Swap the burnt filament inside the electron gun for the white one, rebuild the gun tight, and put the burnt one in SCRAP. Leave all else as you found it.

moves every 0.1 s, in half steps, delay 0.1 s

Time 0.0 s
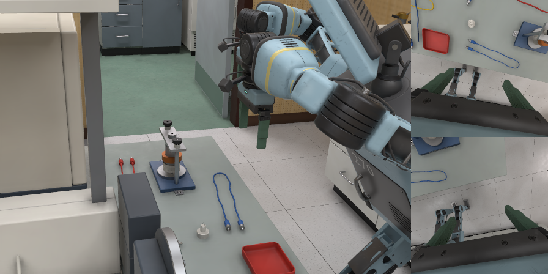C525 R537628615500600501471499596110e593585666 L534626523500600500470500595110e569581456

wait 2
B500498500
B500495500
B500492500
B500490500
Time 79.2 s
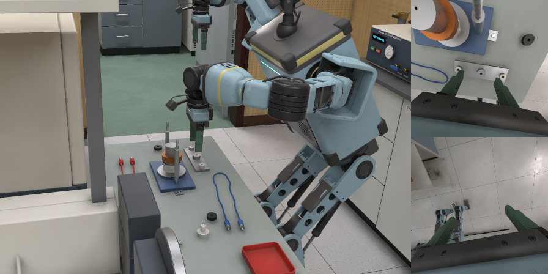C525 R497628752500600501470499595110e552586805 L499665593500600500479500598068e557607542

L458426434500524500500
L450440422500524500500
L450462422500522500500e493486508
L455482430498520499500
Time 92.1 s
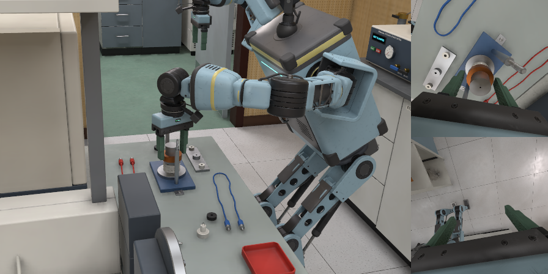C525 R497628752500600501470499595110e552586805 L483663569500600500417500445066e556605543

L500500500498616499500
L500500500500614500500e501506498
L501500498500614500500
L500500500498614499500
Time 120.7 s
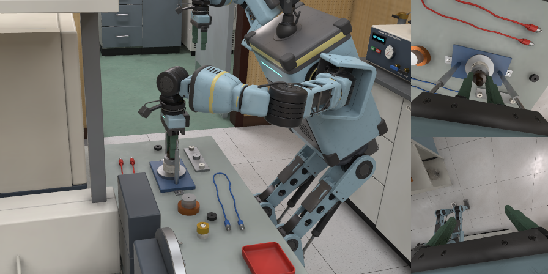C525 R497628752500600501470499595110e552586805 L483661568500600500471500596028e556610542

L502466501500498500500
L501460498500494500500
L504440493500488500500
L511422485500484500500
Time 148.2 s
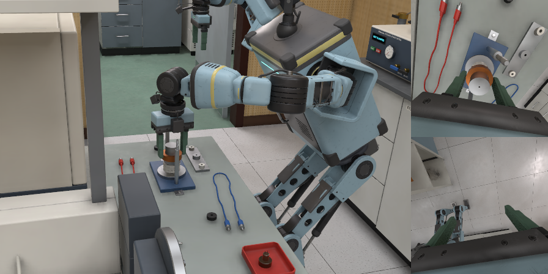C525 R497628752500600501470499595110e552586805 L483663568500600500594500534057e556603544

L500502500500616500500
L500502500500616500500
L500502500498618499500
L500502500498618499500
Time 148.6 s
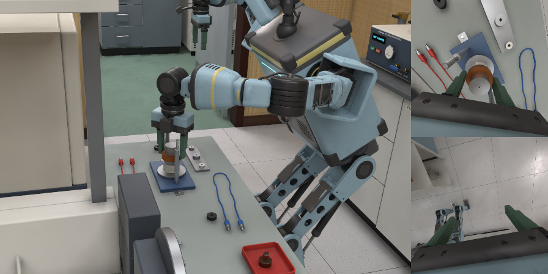C525 R497628752500600501470499595110e552586805 L483663568500600500586500449057e556604543

L500502500500616500500e501506498
L500502500498616499500
L500502500498616499500
L500502500498618499500
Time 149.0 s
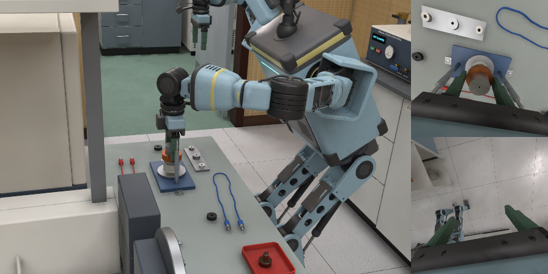C525 R497628752500600501470499595110e552586805 L483663568500600500517500402057e556606543

L500502500497618501500e500500500
L500502500497616501500
L500502500497616501500
L500502500497618501500
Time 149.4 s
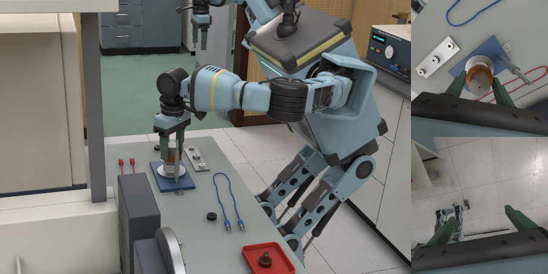C525 R497628752500600501470499595110e552586805 L483663568500600501436501424057e556607543

L500502500499616502500
L500502500499618502500e499502497
L500502500499616502500
L500502500499618502500
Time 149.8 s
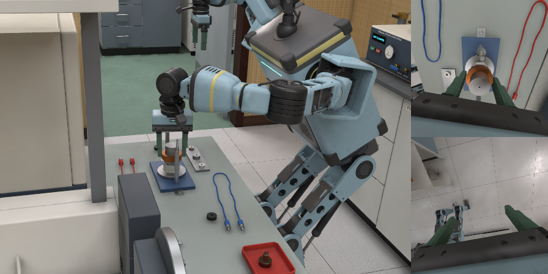C525 R497628752500600501470499595110e551586805 L483663568501600500400501501057e555609543

L500502500499616502500
L500502500499618502500e501502498
L500502500500618500500
L500502500500618500500
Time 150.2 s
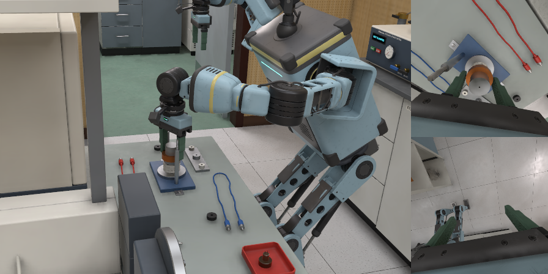C525 R497628752500600501470499595110e552586805 L483663568500600500436500577057e555609543

L502502501500616500500
L502502501500608500510
L502502501500570500508e497498501
L500502500500520500500
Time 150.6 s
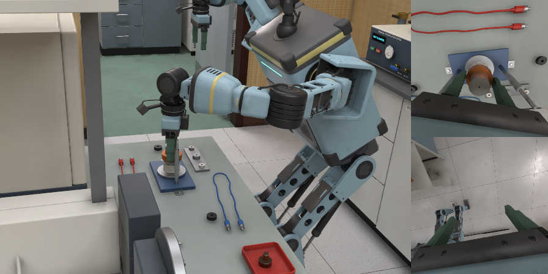C525 R497628752500600501470499595110e552586805 L483663568500600500511500599065e556611542

L500498500500458500500
L500498500500410500500
L500500500500388500500
L500500500502386501500e500492500
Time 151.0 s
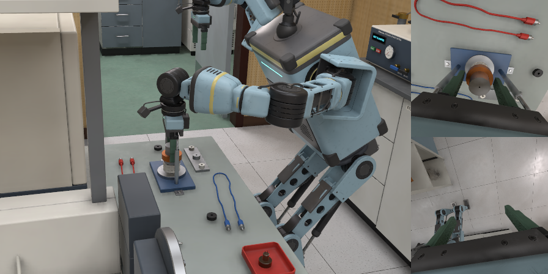C525 R497628752500600501470499595110e552586805 L483663568500600500472500596065e556610542

L500500500502386501500
L500498500500386500500
L500500500500386500500
L500500500500386500500e500492500
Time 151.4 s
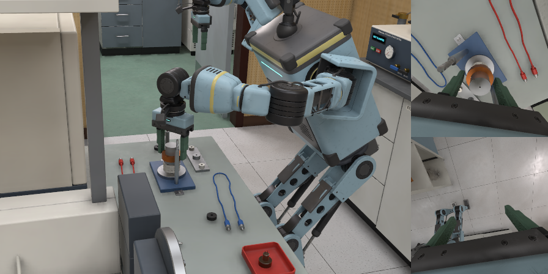C525 R497628752500600501470499595110e552586805 L483663568500600500409500542065e556609542

L500500500502386501500
L499500502502386501500
L500500500500386500500
L500500500500384500500e499492502
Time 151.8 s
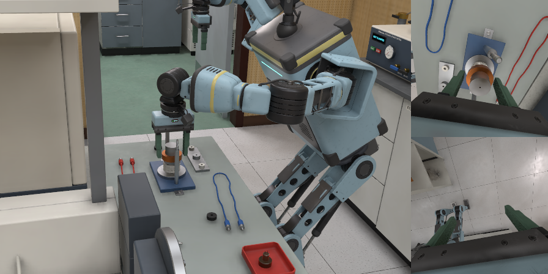C525 R497628752500600501470499595110e551586805 L483663568500600500409500459065e556608542

L500500500500386500500
L500500500500386500500
Re501500498 L500502500500386500500e500494500
L500498500502386501500
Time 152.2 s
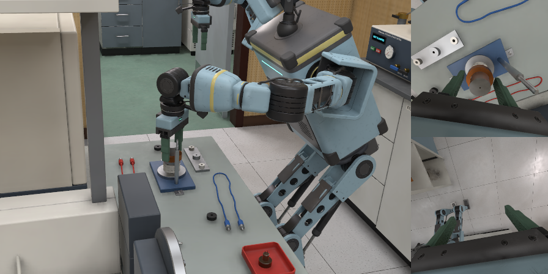C525 R497628752500600501470499595110e551586805 L483663568500600500470500405065e556607543

L500498500502384501500
Re501500498 L500500500500386500500e501490503
L500500500500386500500
L500498500500386500500
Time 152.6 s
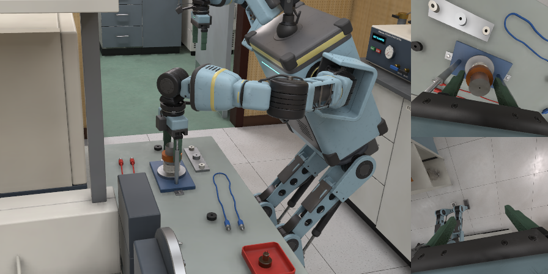C525 R497628752500600501470499595110e552585805 L483663568500600500553500415065e556606543

L500500500500386500500
L500502500500384500500
L500500500500386500500e501488503
L500500500500394500484
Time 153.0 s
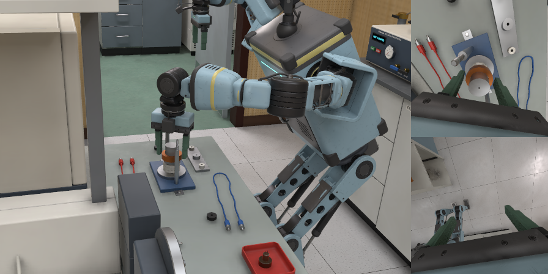C525 R497628752500600501470499595110e552585805 L483663568500600500599500484065e556605543

L500498500500434500500
hold
hold
hold
